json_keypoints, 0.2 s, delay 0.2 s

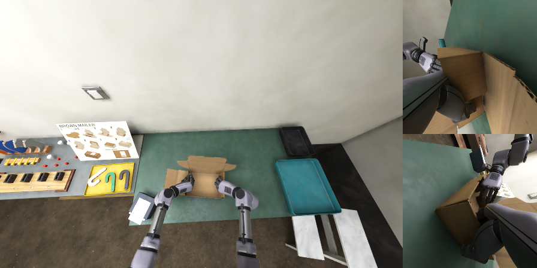R 368 -109 36, 54 6 -84, -6 100 3, 29, tips 15 26 124, 23 71 126, 5 69 126, -13 68 121, -33 69 110. L 375 115 37, 85 0 -52, 9 98 15, 0, tips 15 -40 123, 21 -54 126, 5 -51 123, -11 -47 121, -28 -49 110. Base. Head 8 62. Camera 224 9 952, 47 7 -88, 14 -99 0
{"right": {"points": [302.4, -116.0, 136.9, 369.4, -133.8, 35.8, 366.2, -84.5, 37.1], "thumb": [15.3, 25.8, 124.2], "index": [22.6, 71.2, 125.9], "middle": [5.0, 69.2, 125.7], "ring": [-12.6, 67.9, 121.1], "little": [-32.6, 68.6, 109.8]}, "left": {"points": [272.3, 115.3, 99.3, 375.6, 124.9, 38.1, 373.7, 105.2, 35.1], "thumb": [14.9, -40.3, 123.0], "index": [21.0, -53.5, 126.0], "middle": [5.0, -50.7, 123.4], "ring": [-10.7, -46.9, 121.3], "little": [-28.5, -49.0, 109.6]}, "base": [0.0, 0.0, 0.000], "head": [0.140, 1.082]}

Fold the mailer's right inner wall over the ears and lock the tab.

{"right": {"points": [289.2, -119.2, 117.9, 376.0, -128.7, 33.8, 373.6, -94.9, 34.3], "thumb": [15.4, 25.6, 124.2], "index": [21.7, 63.3, 124.6], "middle": [5.0, 65.7, 124.5], "ring": [-12.6, 68.0, 121.1], "little": [-32.5, 68.7, 109.8]}, "left": {"points": [268.4, 117.3, 89.8, 373.5, 124.8, 31.5, 371.3, 105.1, 28.5], "thumb": [19.0, -69.8, 107.4], "index": [18.9, -33.0, 115.7], "middle": [5.0, -45.0, 120.5], "ring": [-10.8, -43.2, 119.5], "little": [-28.2, -49.7, 109.6]}, "base": [0.0, 0.1, 0.000]}
